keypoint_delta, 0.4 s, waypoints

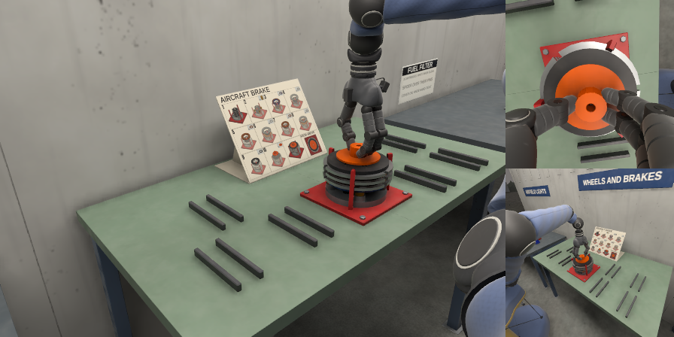R 255 367 945, 1 100 0, 45 -1 -89, 30, tips 0 -27 176, 15 25 177, -15 26 178. Base. Camera 513, -2 41 91, 100 4 0

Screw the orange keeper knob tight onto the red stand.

R501501500533500489468501510t500520493i500487496m500483495
